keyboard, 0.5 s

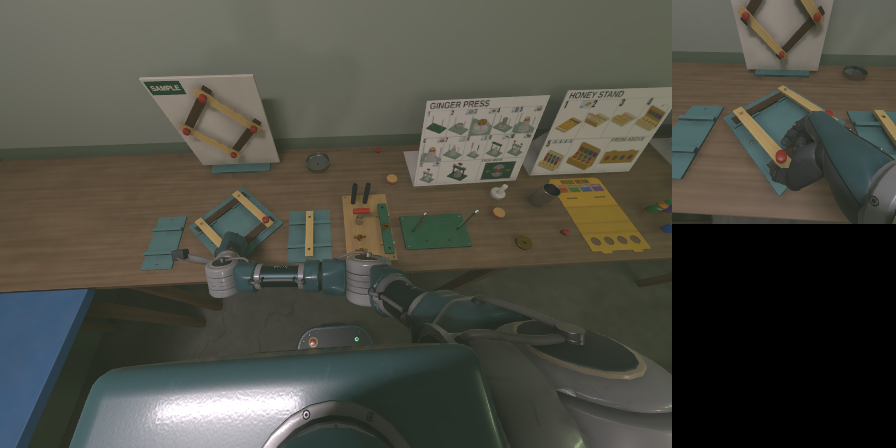R -351 655 254, -57 82 9, 20 3 98, 21, tips 15 21 124, 15 72 126, 7 43 74, -10 40 66, -21 39 60. Base. Head -4 62. Camera 726, 0 88 47, 100 0 0

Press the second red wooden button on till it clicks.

> a3 f11 s14
